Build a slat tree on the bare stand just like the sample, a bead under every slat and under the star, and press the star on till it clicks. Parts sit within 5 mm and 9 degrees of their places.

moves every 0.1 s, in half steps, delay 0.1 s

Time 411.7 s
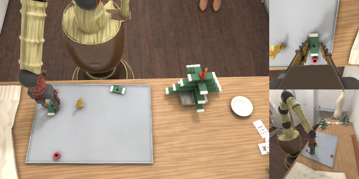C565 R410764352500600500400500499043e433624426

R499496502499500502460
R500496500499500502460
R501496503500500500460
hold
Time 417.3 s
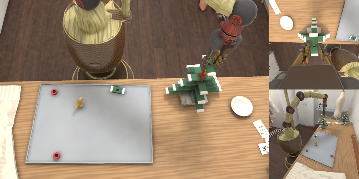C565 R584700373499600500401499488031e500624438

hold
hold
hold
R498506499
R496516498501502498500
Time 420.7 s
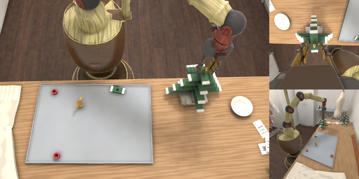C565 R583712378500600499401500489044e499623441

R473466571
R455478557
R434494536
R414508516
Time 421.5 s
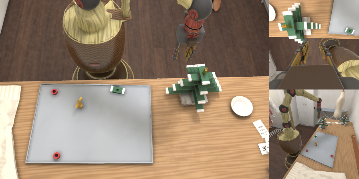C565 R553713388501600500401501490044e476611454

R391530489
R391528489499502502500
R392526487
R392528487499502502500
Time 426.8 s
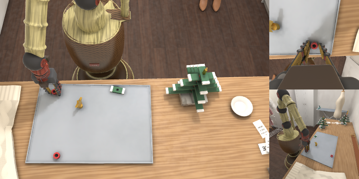C565 R410764371500600500400500497028e435619439

hold
hold
hold
hold
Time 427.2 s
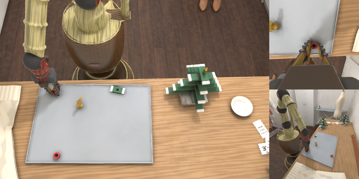C565 R410764371500600500400500497025e435619438

R504476502
R510452502
R536436503498498499500
R564438504500496500500
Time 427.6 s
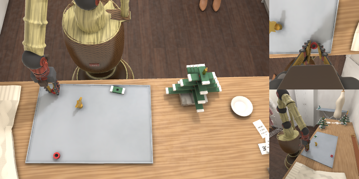C565 R411758370500600500400500497025e437616444

R589442502500492500500
R602448502500488500500
R609456505501482498500
R612460504501476498500
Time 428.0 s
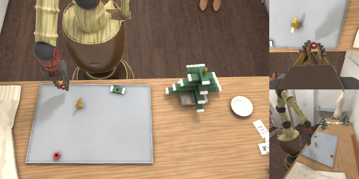C565 R430747371498600499401498490025e445612453

R613460502502470496500
R612460504502468496500
R610460503502468496500
R610460503501468498500
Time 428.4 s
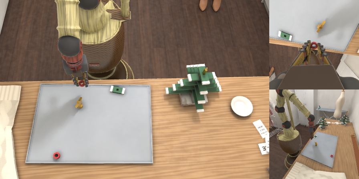C565 R453739371498600499405498470025e450610458

R610460503501468498500
R610460503502468496500
R610460503502468496500
R610458503502468496500
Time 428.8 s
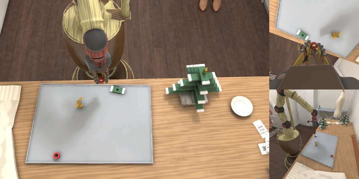C565 R476731372498600500414498449025e454609459

R610458503501466498500
R610460503501466498500
R609460505502468496500
R609460505502468496500
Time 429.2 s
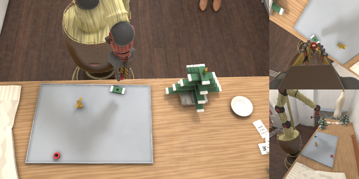C565 R499723372498600500429498430025e459609457

R610460503499468497500
R610460503501468498500
R610460503501468498500
R610460503501468498500
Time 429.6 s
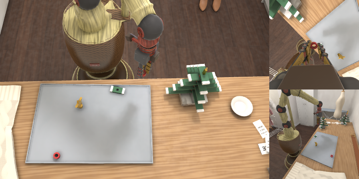C565 R522715372499600500446499416025e467610452

R608462502501468498500
R608462504501468498500
R609464505501468498500
R609464505499470497500
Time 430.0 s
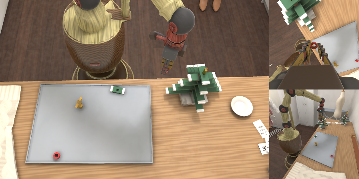C565 R545708373498600500467499406025e478613447

R610466503499476497500
R608468502499482497500
R603474504501488498500
R594480505501492498500
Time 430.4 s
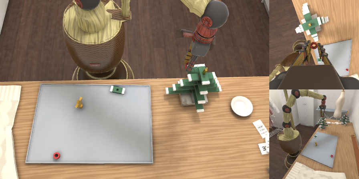C565 R569701373499600499483499401025e492619441

R573488504
R549492502
R523494502
hold
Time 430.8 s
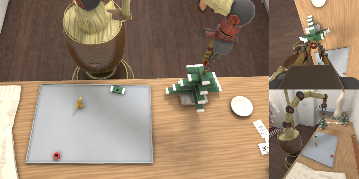C565 R583699373499600500486500401025e500624438

hold
hold
hold
hold
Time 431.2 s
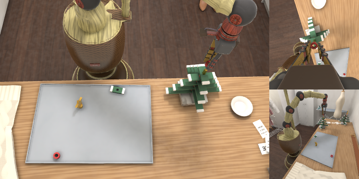C565 R583699373499600500485500401025e500624438

R497498503
hold
hold
hold
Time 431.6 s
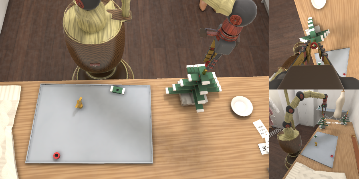C565 R583700373499600500485500401025e500624438

hold
R496502498
R496508494
R495514496
R496516498
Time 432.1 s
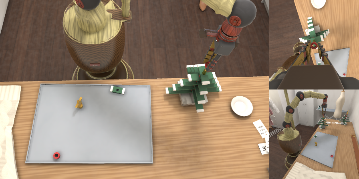C565 R583701372499600500485500401025e500625437

R497516503
R498514504
R498514504
R497514503
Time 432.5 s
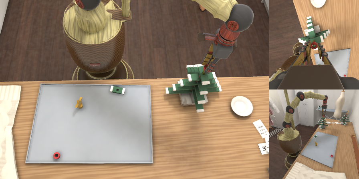C565 R583705372499600500485500401025e500625437

R497508503
hold
hold
hold
hold
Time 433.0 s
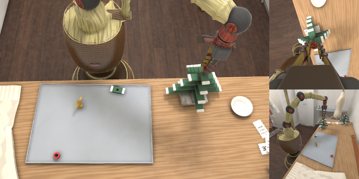C565 R583707372499600500485500401025e500625437

hold
hold
R497496503
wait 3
R497508503
R497518503
R497524501
R497520501
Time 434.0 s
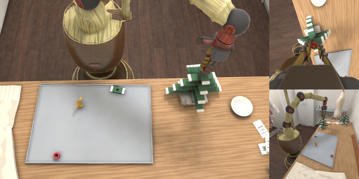C565 R583711372499600500485500401025e501626437

R497518503
R497514503
R497508503
hold
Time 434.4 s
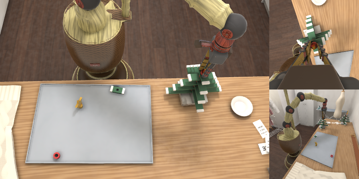C565 R583714372499600500485500401025e501626437

hold
hold
R497496501500500500513
hold
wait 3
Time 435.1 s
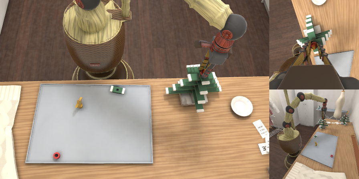C565 R583715372499600500485500401027e501626436

hold
hold
hold
R494488504
R487474505
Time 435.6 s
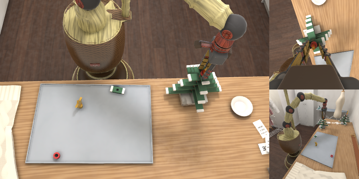C565 R583715372499600500485500401038e501626437

R473468506
R453476507
R431498507
R412522505
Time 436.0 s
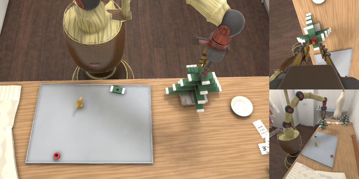C565 R576710373500600500485500401038e494621440

R403540503
R398548503503502499500
R398550503
R399552501502502501500
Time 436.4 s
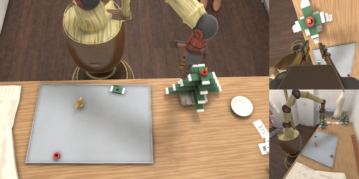C565 R556719373500600501484501401038e483617443

R401552502502502501500
R401554502502502501500
R399552501502502501500
R399552501502502501500
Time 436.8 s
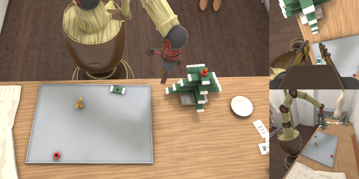C565 R535731373501600502483502401038e474615445

R399552501502504501500
R398552503
R396550502502502501500
R396546502502502501500
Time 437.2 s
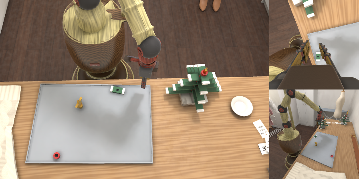C565 R514743373501600504481504402038e467615445

R399542501
R405534502
R418524503
R437516503
